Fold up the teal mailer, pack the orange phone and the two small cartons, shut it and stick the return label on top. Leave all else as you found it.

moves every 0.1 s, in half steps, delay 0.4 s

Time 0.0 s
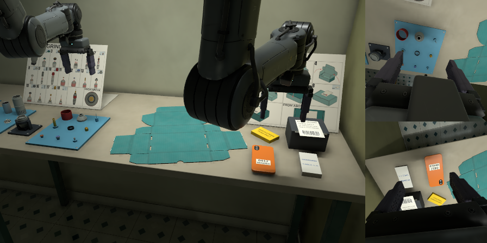C527 R570588424500600500403500523094e517539351 L401582516500600500597500477094e404531426

hold
B504499504
B515497515
B530495530
B543494543
B552493551
B557492555
B556492555
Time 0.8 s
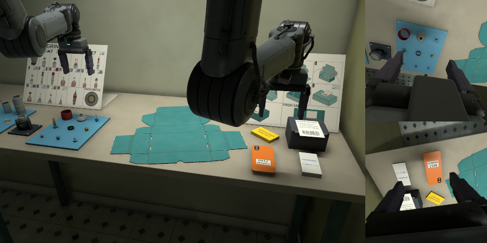C527 R569588434500600500402500518094e520539359 L397583519500600500598500482094e404531429

B551493551
B542494542
B530496530
B515498515
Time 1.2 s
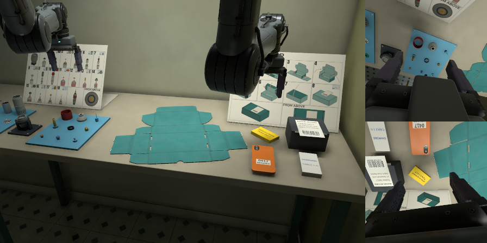C527 R565588469500600500400500504094e526539383 L383582528500600500600500496094e402531438

hold
hold
hold
hold
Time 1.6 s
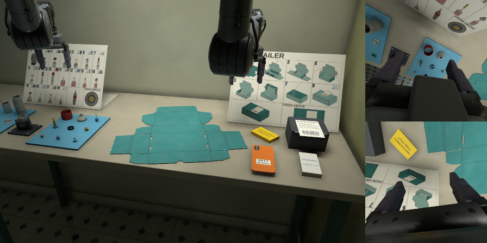C527 R558588497500600500400500492094e530539410 L370582534500600500600500508094e400531448

hold
hold
R471496475499472491460 L530500489502522505460
R440492452498444484460 L562502480502546512460
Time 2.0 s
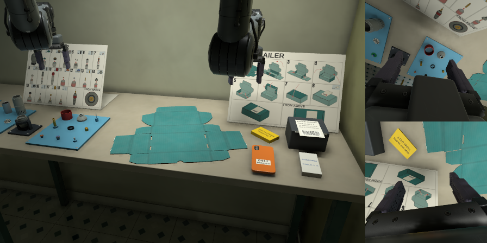C527 R558588496500600500400500492094e530539410 L370582534500600500600500508094e399531448

R430496439497432481460 L580510467501556513460
R429498452499430482500 L582508468504560512500
R429506461498428484500 L587512466506564513460
R434514467498428484460 L594518460506566513460
R441520476500428483460 L597522457506568511460
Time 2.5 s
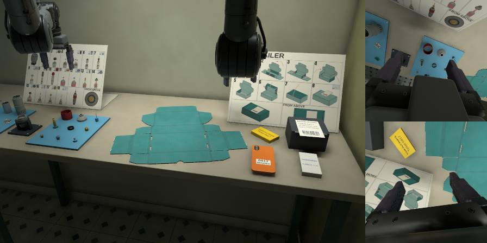C527 R549587490508600500406508466094e539537398 L379583530494600502599506485088e402534440

R447524487502428484460 L600524456507570509463
R456530497500426485460 L603528453507574509500
R464534505498428484460 L604532451508576507500
R473538513498430484500 L607534448509580506500
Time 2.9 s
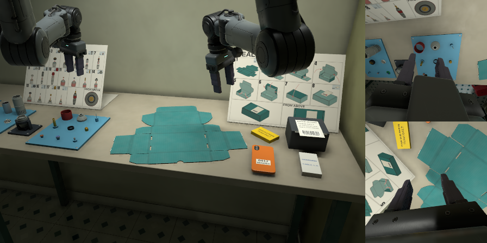C527 R536588482519598506434517427054e557533395 L396585523487599509583516446037e403538429

R487538521496428483500 L608534446509582504500
R498536525493428484500 L606534446507582503500
R507534526491430486500 L601532446508584501500
R517530528486428488500 L600530445507584499500
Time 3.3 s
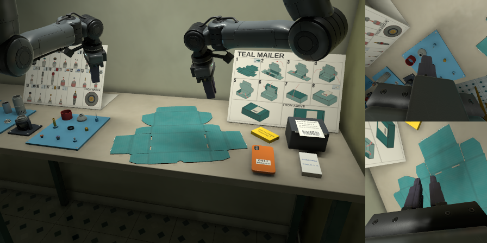C527 R526594481525595519485523404014e577528412 L419591513489597522540525412000e395538417

R524526527480426490500 L595528446505586498500
R532520522477426493500 L590524448503586497500
R537514519474426496500 L585520450503586497500
R541506516470424499500e529454540 L579514454501584496500e516500536
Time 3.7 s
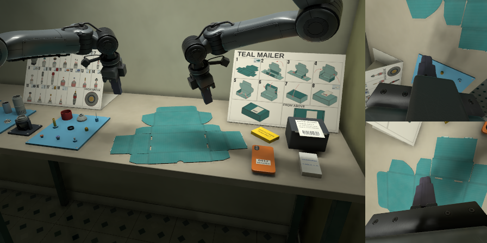C527 R524602486524593528540517410000e586522434 L442598500503595531479531407000e380534419

R545500512468424504500 L571510457498582495500e527502539
R549494507465426507500 L566506460496580494500
R545490501466432510500 L553502465496570494500
R526490500479458509500 L529500481497542497500
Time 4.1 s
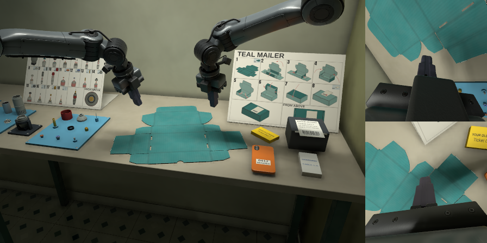C527 R531607491515596524584501445000e591514445 L463604487524594525428534440000e377531427

L509500495498514499500
hold
hold
L500498504
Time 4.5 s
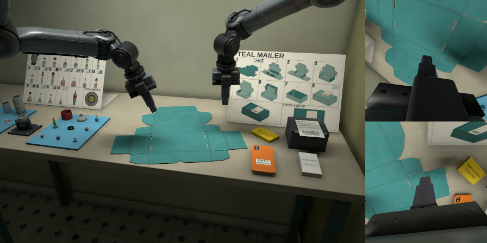C527 R541606492502600503600498499000e597504452 L477605477537593505408537490000e384531436

hold
R499520502 L506518502
R499552508 L517550507
R496574509 L524572510
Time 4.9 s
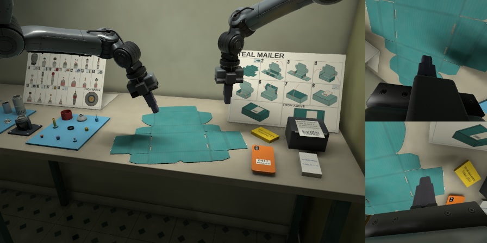C527 R542605492500600500600500505000e597503452 L478606476537593502407537496000e385531438

R496580511 L525578512
R496582509500498500500 L525578512
R496580509 L525578512
R496566509 L518568509
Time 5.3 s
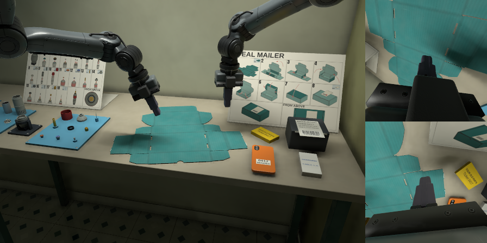C527 R542611493500600500600500505000e595506453 L480611477537593502407537495000e388532439

R496544505 L509548504
R493522501 L502528501
R487508499
R487500499 L498512499
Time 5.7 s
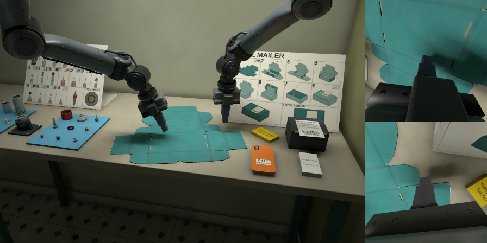C527 R541629495500600500600500505000e586514454 L486628479537593502407537495000e399533442

R490494498
R492488499
R492480499
R487472499
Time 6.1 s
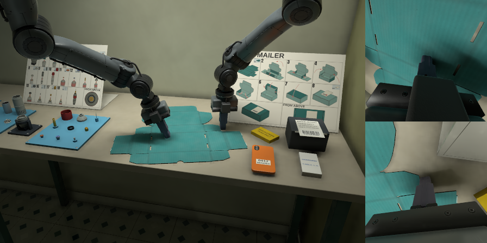C527 R540635496500600500600500505000e582517455 L487634480538593502407538496000e403533442

R484468498
R475464498
R467460497
R456462497
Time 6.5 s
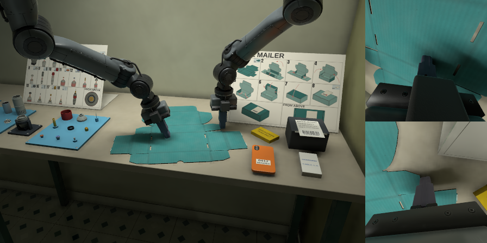C527 R539633496501600500600499505000e583516455 L487634480538593502407538496000e403534443

R446470495
R437482496
R437492496
R441506496
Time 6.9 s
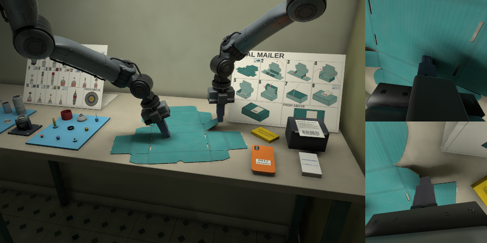C527 R536625496501600500600499505000e585514456 L487634480537593502407538496000e403533443

R446524495
R456536497
R468540498
R481538499
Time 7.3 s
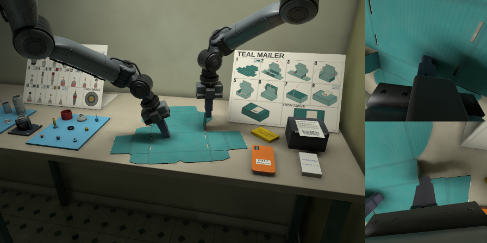C527 R523620495500600500600500505000e580517458 L487634480538593502407538496000e403534443

R489534500
R496524500
R500512500
hold
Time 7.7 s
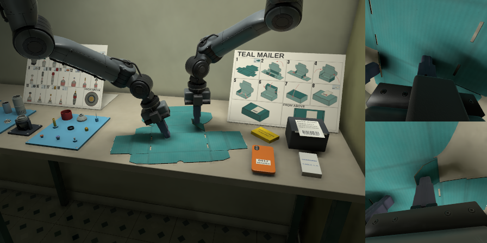C527 R513627494500600500600500505000e571521459 L487634480538593502408538496000e403534443

hold
R497478492500500511500
R490458481498500521500
R486466464498500525500
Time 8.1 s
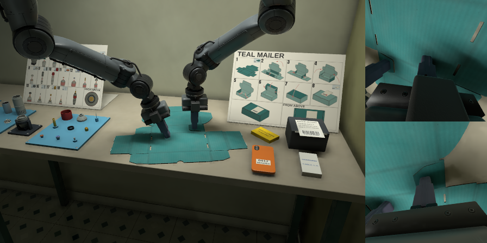C527 R512633494500600500600500505000e568523460 L487634480538593502408538496000e403533443

R478484452498500525500 L496506500499500502500
R479500444498500525500 L480480507499500513500
R480512447498500525500 L457456517499500523500
R486526454498500525500 L431462528498500525500
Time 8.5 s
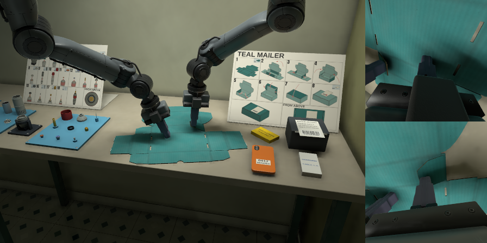C527 R510627491490599500599510505000e573521458 L487634480538593502407538496000e403534443

R493536463499500523500 L411486533498500525500e473490513
R498540478498500514500 L400498533498500525500e474490511
R499534491 L402504530498500525500
R497520501 L406520531498500525500
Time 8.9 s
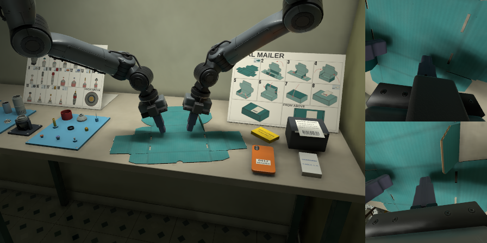C527 R506628480471596498596529505000e581520450 L480628483527596501404527495000e401533444

L416536522497500523500
L451534510498500514500
L488526504
L509514499
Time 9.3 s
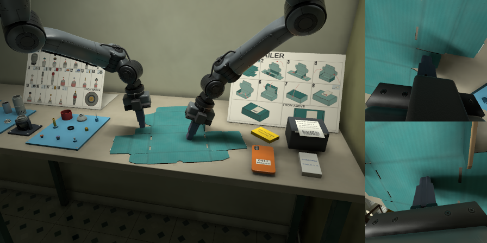C527 R505634476462593497592538505000e581522446 L460628490509600501400509495000e395530447

L513502501
L513496501
L513492501
L514482502
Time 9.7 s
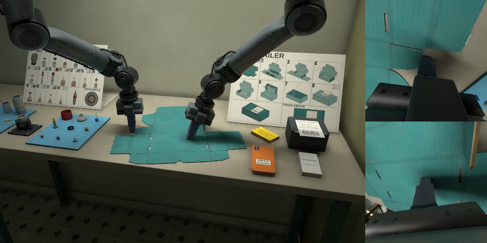C527 R505634476462593497592538505000e581522446 L451635492500600499400500495000e396529450

L514474502
L521468502
L525464502
L533460503
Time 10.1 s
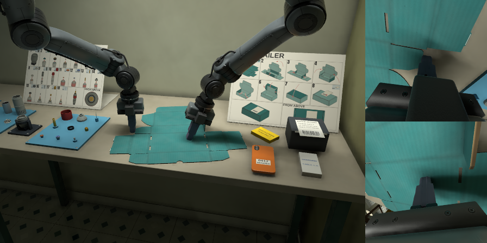C527 R505634476462593497592538505000e581522446 L451634492498600500400498495000e397529451

L542460502
L553466502
R497516501 L561476503
L563488504
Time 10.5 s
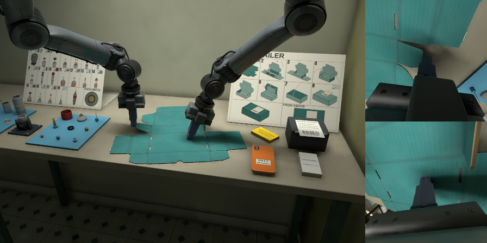C527 R505634476462593497593538505000e581522446 L454626492498600499400498495000e397529451

L559498504
L555514503
L549530502
L538540502
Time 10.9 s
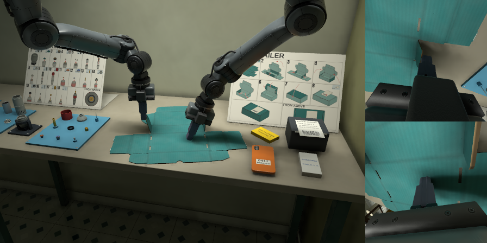C527 R505634476462593497592538505000e581522446 L465621493499600499400499495000e402529452

L525540502
L513536501
L504530500
L500518500
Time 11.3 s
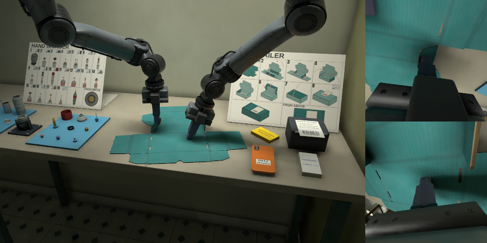C527 R505634476462593497592538505000e581522446 L477625493500600499400500495000e413528455

hold
hold
L493474475
L486450449e434528461
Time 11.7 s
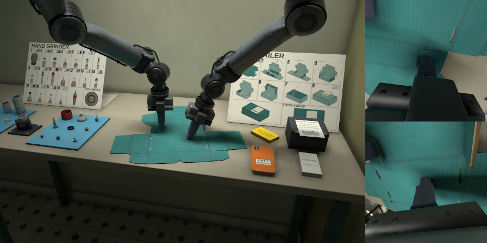C527 R505634476462593497592538505000e581522446 L480632494500600500400500495000e421527456

L473462427
R497514501 L467484416
R495502502 L460496413
R488488502503502499500 L453500414
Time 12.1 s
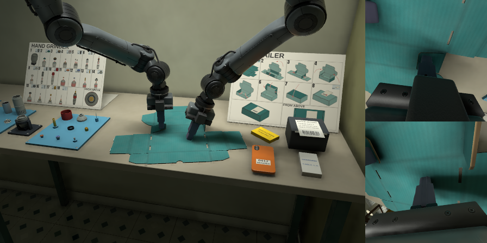C527 R505634476462593497592538505000e581522446 L479628490500600500400500495000e418528455

R470484501 L448504419
R458490498 L448508421
R455500499 L445510422
R462510498 L444514424
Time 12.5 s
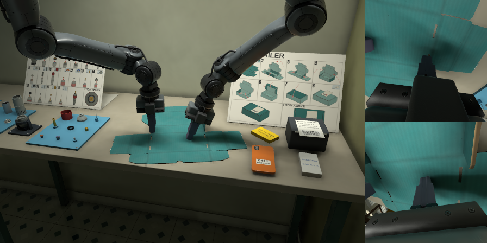C527 R505633476463593498593537505000e582522446 L472625472500600500400500495000e404534443

R478522500 L448528430
R495530502 L458540442
R501522503500500500500 L478538468
L493528491
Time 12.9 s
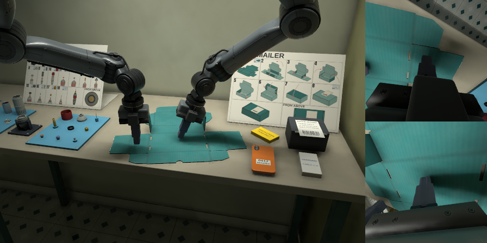C527 R496632476463593499593537504000e578524446 L460626455500600500400500495000e388534434

L506514500
L513504501500502500500
L513496501
R501520503 L513490501
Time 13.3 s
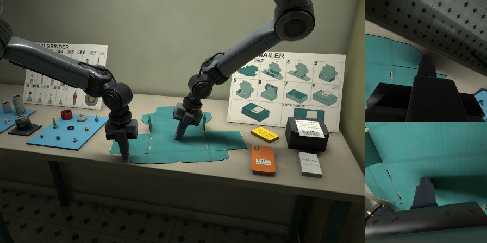C527 R495634475462593498592538504000e575525447 L453634445500600500400500495000e380531431

L513482501
L514474502
L519468501
L523464503
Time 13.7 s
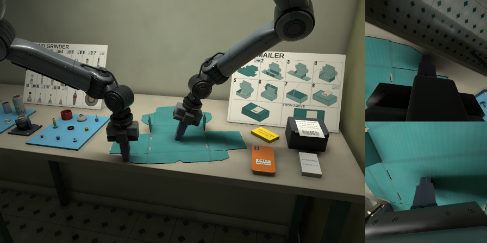C527 R495634475462593498592538504000e575525447 L453635445499600500400499496000e382532431

L532462502
L542460504
L552464504
L559474502e542516487
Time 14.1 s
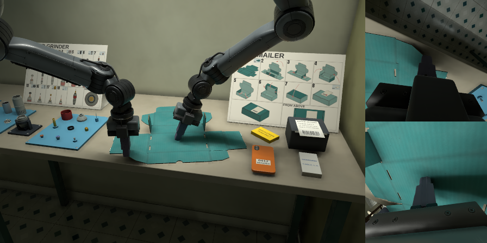C527 R495634475462593498592538504000e575525447 L454629445498600500400498496000e381532430

L563488504
L559498504
L554514505
L548528504
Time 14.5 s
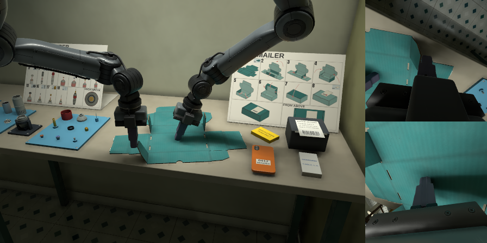C527 R495634475462593498592538504000e575525447 L463621445499600500400499496000e385534428

L538538502
L527542502
L513538501
L504530501
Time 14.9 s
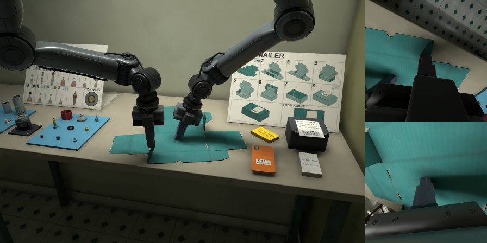C527 R495634475462592498592538504000e575525447 L477624446500600500400500496000e399537430

L500518500
hold
hold
L498482488507500499500
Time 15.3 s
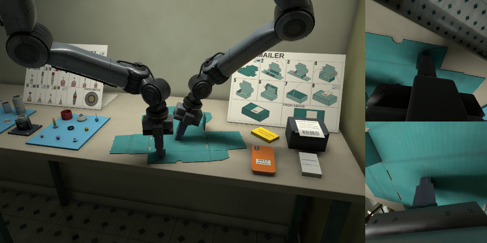C527 R495634475462592498592538504000e575525447 L481631446500600500400500496000e404537433

L499464476515500500500
L496470462518498499500
L490488455518498499500
L477502456518500499500
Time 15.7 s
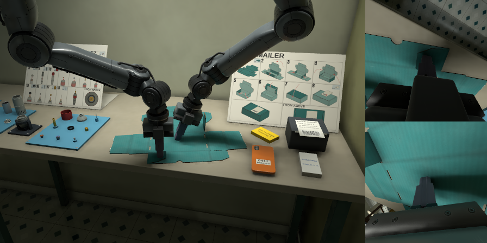C527 R495634475462592498592538504000e575525447 L482632446500600501400500496000e405537434

L467510463518500499500
L457516478515500500500
L454518492513500499500
L467510508509500499500
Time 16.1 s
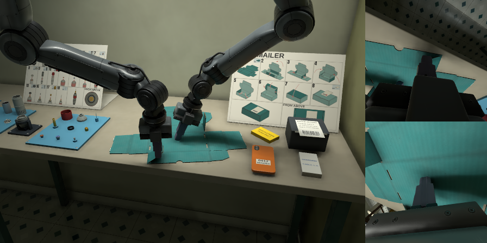C527 R495634475462592498592538504000e575525447 L481627437501599514400502495000e399535436

L485502516
L497492514500500500500
L497484514501500498500
L494476521501500496500
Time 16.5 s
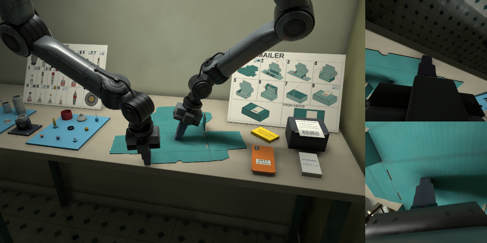C527 R495634475462592498592538504000e575525447 L471630434502597526400504495000e396531445

L493470527501500496500
L493468538501500496500
L494468547502498494500
L493472560502498494500
